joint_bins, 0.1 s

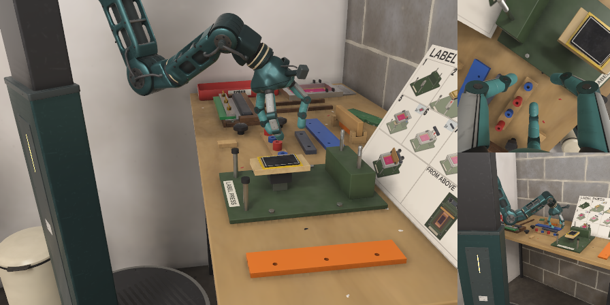R joints 72 13 109 29 -78 137, 273 -421 95, 10 -23 -97, -88 44 -19, 66, tips 0 -41 152, 36 21 153, -36 21 152. Torso joints 735. Base. Camera -360 -1042 412, 56 73 -39, 78 -62 -4

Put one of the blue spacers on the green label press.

124 133 116 125 123 133 114 128 128 128 128 128 128 128 128 128 128 128 128 128
